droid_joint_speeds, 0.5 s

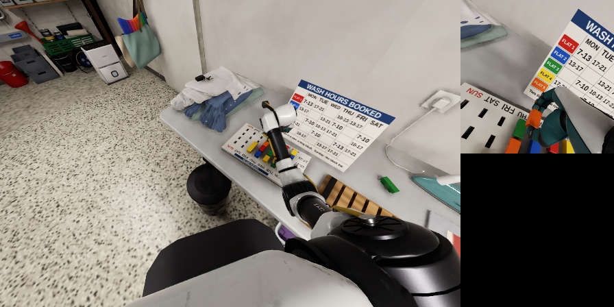R joints 27 19 82 -5 -83 57, 548 -429 826, 7 14 -99, 51 -86 -8, 31, tips 15 24 124, 23 70 125, 6 70 125, -10 42 56, -22 42 51. Torso joints 328. Base. Head -17 52. Camera 87 -27 1419, 55 -18 -81, -30 -95 1

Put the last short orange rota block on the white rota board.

[0.00, 0.00, 0.00, 0.00, 0.00, 0.00, 0.83, 0.000, 0.000, 0.000, 0.000, 0.000, 0.000, 0.000, 0.000, 0.000, 0.000, 0.000, 0.000, 0.000, 0.000, 0.000, 0.000, 0.000, 0.000, 0.181, 0.00, 0.00]
